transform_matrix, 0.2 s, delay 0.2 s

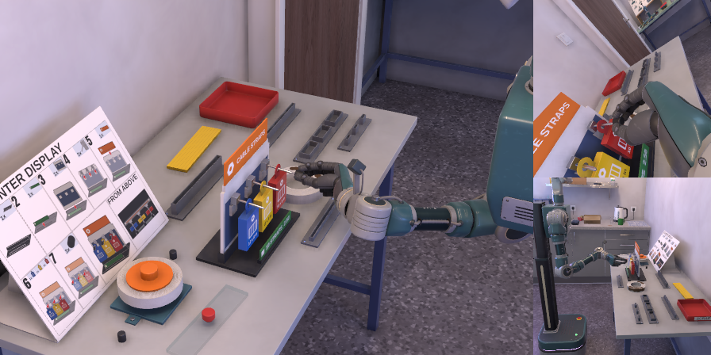R 518 -137 928, 98 -6 -17, -6 -100 0, 7, tips 15 35 124, 24 55 125, 6 59 125, -10 43 56, -22 42 51. Base. Camera -11 1247 1893, 34 -76 -55, -91 -41 0
matrix: 0.173 -0.064 0.983 0.518 -0.007 -0.998 -0.063 -0.137 0.985 0.004 -0.173 0.928; gripper: 0.007; thumb: 0.015 0.035 0.124; index: 0.024 0.055 0.125; middle: 0.006 0.059 0.125; ring: -0.010 0.043 0.056; little: -0.022 0.042 0.051
base: 0.000 0.000 0.000

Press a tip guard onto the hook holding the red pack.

matrix: 0.182 -0.054 0.982 0.521 -0.003 -0.999 -0.054 -0.136 0.983 0.007 -0.182 0.929; gripper: 0.000; thumb: 0.017 0.049 0.119; index: 0.023 0.048 0.122; middle: 0.006 0.052 0.122; little: -0.021 0.042 0.051
